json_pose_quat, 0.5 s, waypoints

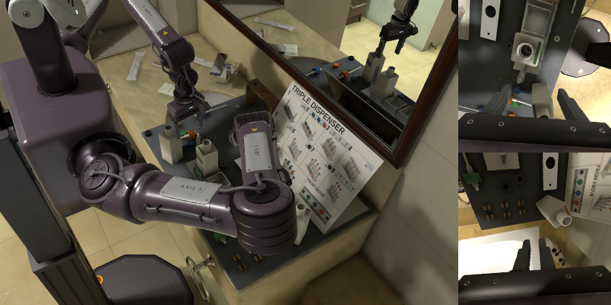R 439 -272 229, 24 -19 -95, 97 2 24, 14. L 384 137 203, 1 0 -100, -99 -17 -1, 79. Base. Camera 31 -716 1080, 35 58 -73, 87 -50 1
{"right": {"position": [0.439, -0.272, 0.229], "rotation": [0.154, 0.698, 0.699, 0.015], "gripper": 0.014}, "left": {"position": [0.384, 0.137, 0.203], "rotation": [0.000, -0.765, 0.644, -0.004], "gripper": 0.079}, "base": [0.000, 0.000, 0.000]}

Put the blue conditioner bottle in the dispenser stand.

{"right": {"position": [0.439, -0.271, 0.229], "rotation": [0.154, 0.698, 0.699, 0.014]}, "left": {"position": [0.342, 0.213, 0.191], "rotation": [0.001, -0.828, 0.561, -0.002], "gripper": 0.084}}
